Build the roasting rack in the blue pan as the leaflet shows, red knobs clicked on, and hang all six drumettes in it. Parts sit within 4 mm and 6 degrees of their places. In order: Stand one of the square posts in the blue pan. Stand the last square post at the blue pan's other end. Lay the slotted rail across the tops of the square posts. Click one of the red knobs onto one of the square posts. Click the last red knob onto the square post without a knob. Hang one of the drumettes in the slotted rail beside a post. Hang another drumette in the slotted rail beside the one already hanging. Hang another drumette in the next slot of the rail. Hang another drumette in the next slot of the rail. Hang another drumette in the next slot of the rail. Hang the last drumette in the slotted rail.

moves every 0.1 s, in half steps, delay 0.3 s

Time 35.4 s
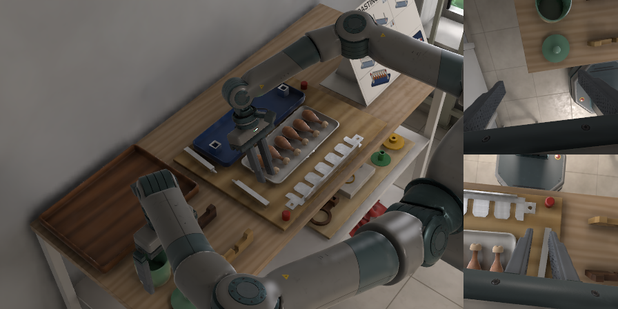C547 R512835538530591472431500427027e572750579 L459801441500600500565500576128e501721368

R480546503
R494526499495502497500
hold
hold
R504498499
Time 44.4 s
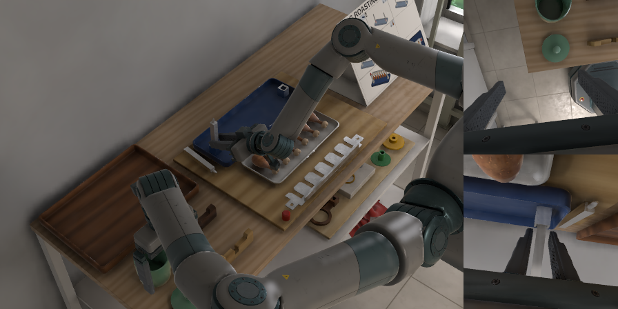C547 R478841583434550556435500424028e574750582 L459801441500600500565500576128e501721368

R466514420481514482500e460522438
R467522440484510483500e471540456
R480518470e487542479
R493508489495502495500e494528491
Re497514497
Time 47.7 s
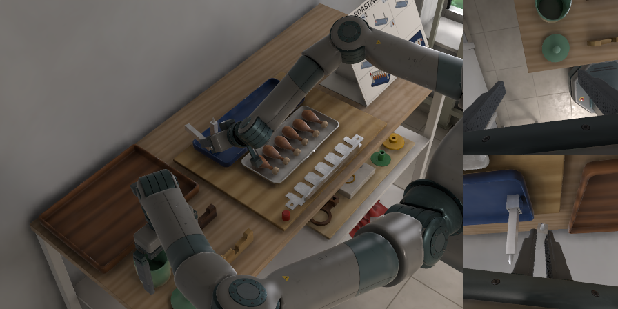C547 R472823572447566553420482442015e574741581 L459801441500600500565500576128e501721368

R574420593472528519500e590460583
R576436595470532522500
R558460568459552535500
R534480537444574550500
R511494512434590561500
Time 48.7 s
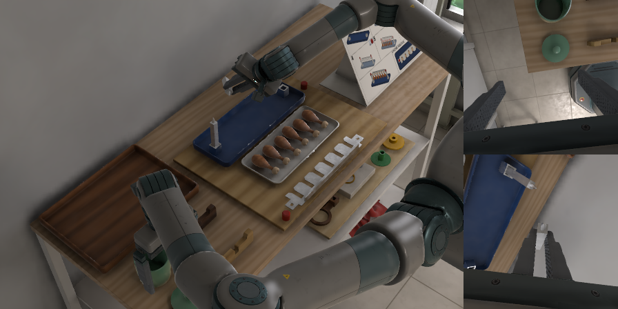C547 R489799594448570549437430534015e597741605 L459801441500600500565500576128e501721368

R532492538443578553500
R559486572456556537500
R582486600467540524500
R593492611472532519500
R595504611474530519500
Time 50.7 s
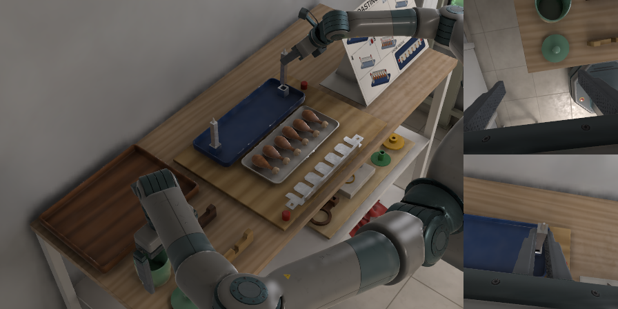C547 R533817649451577541564500577015e652771625 L459801442500600500565500576128e501721368

hold
hold
R504506499
R504516499502500501500
R504524499
R504528499e500510498
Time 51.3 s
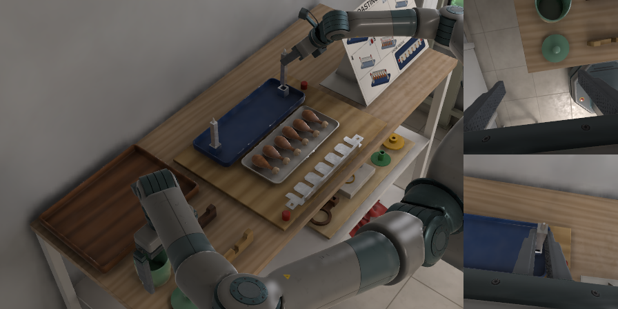C547 R533817649451577541564500577015e652771625 L460801441500600500565500576128e501721368

R502534501
R502540501
R502542500
R504540499
R504528499
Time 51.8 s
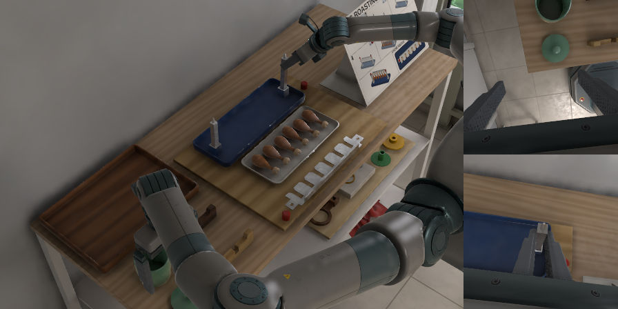C547 R534823650451576542564500577015e652774624 L460800441500600500565500576128e501721368

R504514499
hold
hold
hold
R502504500498500499513
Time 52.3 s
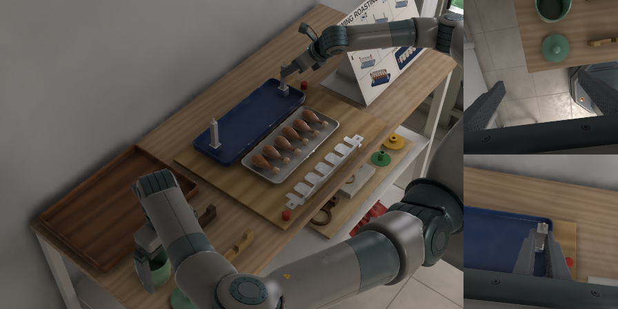C547 R534829649450576542564500577015e653776624 L460800441500600500565500576128e501721368

hold
hold
hold
hold
hold
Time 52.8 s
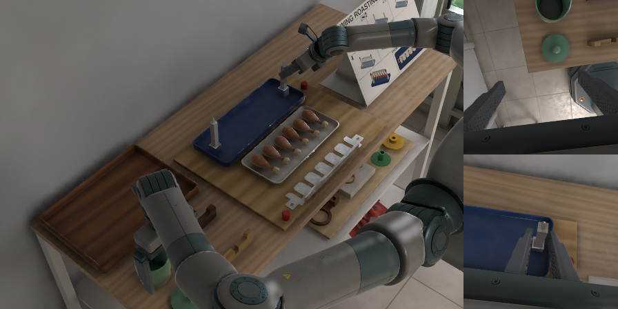C547 R534830649451577541564500577028e652776624 L459801442500600500565500576128e501721368

R507498496
R523500476
R543502448
R554504415
R555508388e533510498
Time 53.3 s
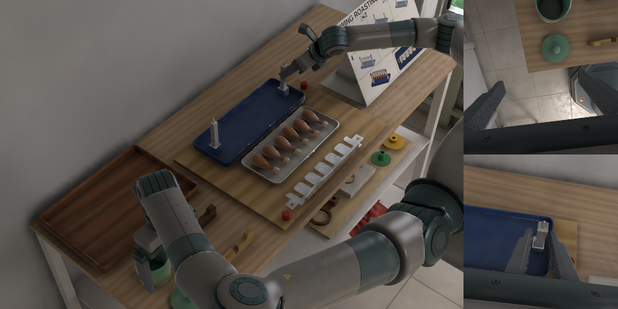C547 R534830648451577541564500577028e653776624 L459801441500600500565500576128e501721368

R552512372497498497500
R546514366495494489500
R545516364489490478500
R545518362484486469500
R545518362481484463500e440490498
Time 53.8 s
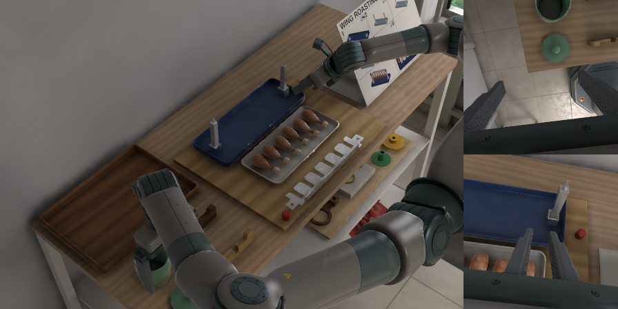C547 R545832627452578540563500577028e659779624 L460800441500600500565500576128e501721368

R542518366484478461500e432486498
R530512404502448458500
R518506448521412458500
R510500481535386459500
R505500495540374462500
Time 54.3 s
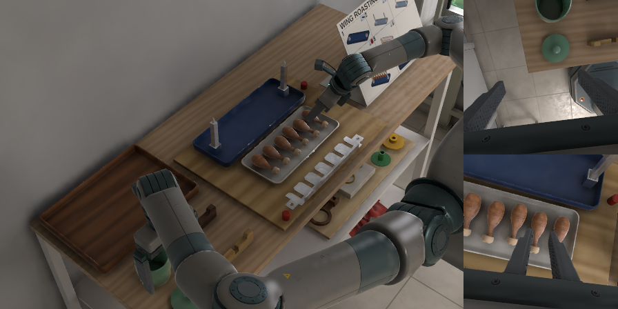C547 R553836600467590527550492586028e649777623 L459801441500600500565500576128e501721368

R504498499541372463500e489450507
R504500493537376464500
R516506455520404464500
R528514411500438465500
R537520380485464464500e431494488
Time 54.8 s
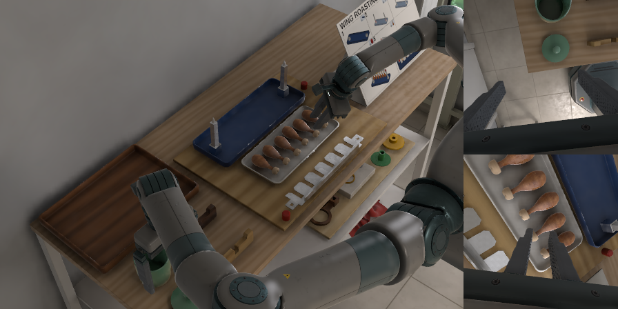C547 R554836597470592526463464586028e646768625 L459800441500600500565500576128e501721368

R542522366477476464500
R542526366475480465500
R541530373476482469500
R533538399479486474500
R526540428485490479500
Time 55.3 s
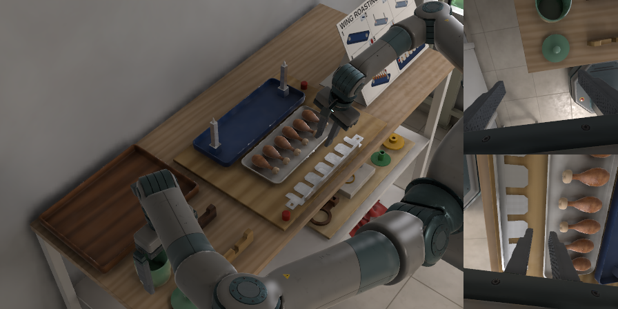C547 R560841575488599511430483569028e633766622 L459801441500600500565500576128e501721368

R515530461489494488500
hold
R505504495
hold
R502498500500500500500
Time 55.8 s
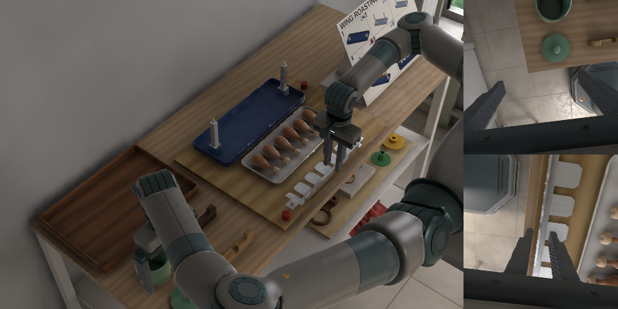C547 R565847560501600500424501565028e625772619 L459801441500600500565500576128e501721368

hold
R502506501500500500489
R503520503500498502500
R505532503
R502532501
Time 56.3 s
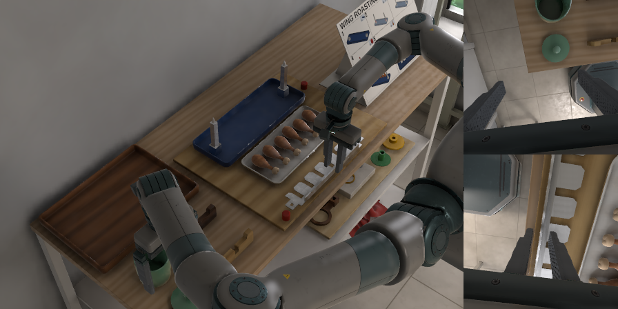C547 R565848560501600500424501565020e625772619 L459801441500600500565500576128e501721368

R502526500
R502514500
hold
hold
hold
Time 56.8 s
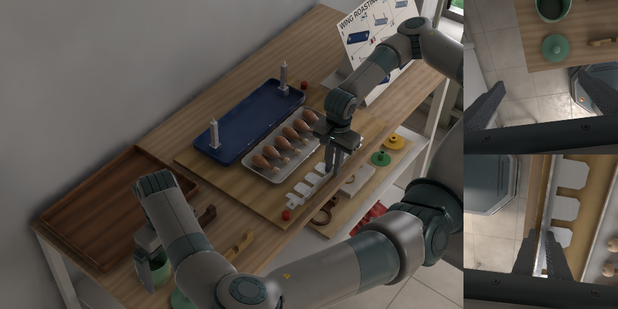C547 R565853560500600500423500564017e626776618 L459801441500600500565500576128e501721368

R502498501500500500483
hold
hold
R502498500
hold
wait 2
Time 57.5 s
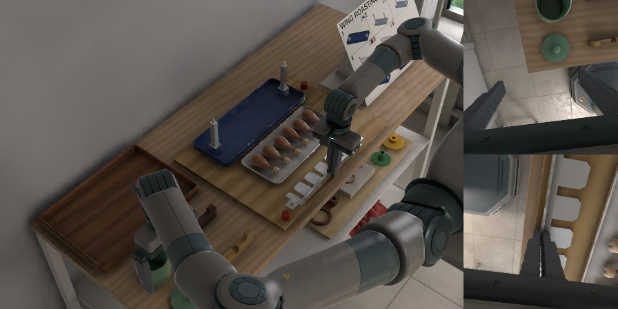C547 R565854560500600500423500564003e626776618 L459801441500600500565500576128e501721368

R497468505500506500500
R489438513500512500500e496460507
R467414533500526502500e492444508
R447408552500536502500e489440507
R432414566500546502500
R423418574500548502500
R420426577500550502500
R416430580500550502500
